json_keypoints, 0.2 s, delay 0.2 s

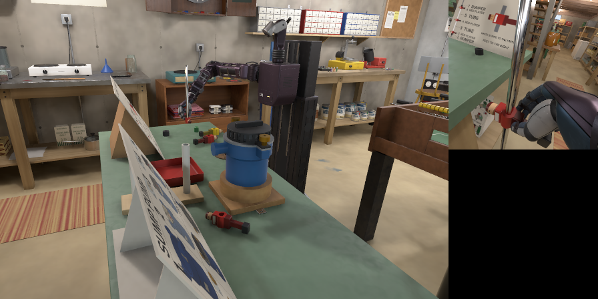R 504 -214 805, 9 48 -87, 99 -12 4, 12, tips 12 24 105, 20 50 106, 5 49 106, -8 36 47, -18 35 42. Base. Camera 1176 1222 1245, -51 -78 -37, -84 54 3
{"arm": {"points": [493.0, -271.3, 910.2, 488.1, -212.0, 804.7, 520.2, -215.9, 806.0], "thumb": [12.5, 24.2, 104.5], "index": [19.8, 49.7, 105.5], "middle": [5.4, 48.9, 106.1], "ring": [-8.4, 35.9, 47.1], "little": [-18.3, 35.4, 42.5]}, "base": [0.0, 0.0, 0.000]}

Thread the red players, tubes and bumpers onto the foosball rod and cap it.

{"arm": {"points": [492.8, -270.9, 804.5, 494.0, -212.5, 699.2, 514.3, -215.0, 700.0], "thumb": [13.7, 48.0, 95.6], "index": [18.0, 38.7, 101.5], "middle": [4.5, 36.4, 99.9], "ring": [-8.9, 35.5, 46.7], "little": [-18.0, 35.4, 42.4]}, "base": [0.2, 0.0, 0.000]}
